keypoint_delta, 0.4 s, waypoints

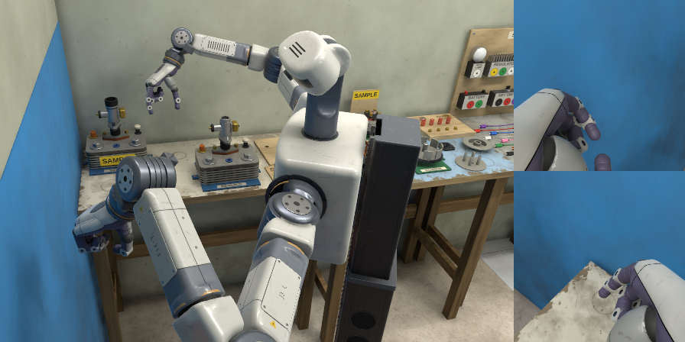R -275 614 1386, 16 95 -27, -87 1 -49, 49, tips 15 2 124, 15 89 125, 6 43 74, -10 40 66, -21 39 59. L -251 586 665, 0 100 0, 94 0 -33, 7, tips 18 -31 107, 18 -63 108, 6 -43 74, -10 -40 66, -21 -39 60. Base. Camera 879, 2 52 86, 100 -3 0

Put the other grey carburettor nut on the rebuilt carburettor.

R569515535468508523508511549t500517500i500482500m500500500l499500499 L500500500t500500500i500500500m500500500r500500499l500500499
